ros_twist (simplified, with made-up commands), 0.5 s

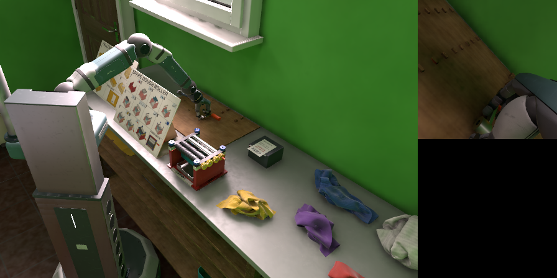R 502 -483 886, -8 1 -100, 71 -70 -6, 20, tips 15 22 124, 15 71 126, 6 43 74. Base. Camera -1059 -581 1890, 80 3 -59, 6 -100 2

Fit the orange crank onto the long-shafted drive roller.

twist: {linear: {x: 0.000, y: 0.000, z: 0.000}, angular: {x: 0.00, y: 0.00, z: 0.00}}
gripper: {position: 0.009}
thumb: {thumb_x: 0.000, thumb_y: 0.014, thumb_z: 0.000}
index: {index_x: 0.002, index_y: -0.021, index_z: -0.002}
middle: {middle_x: 0.000, middle_y: 0.000, middle_z: 0.000}
cmd_vel: {linear: {x: 0.000, y: 0.000}, angular: {z: 0.000}}
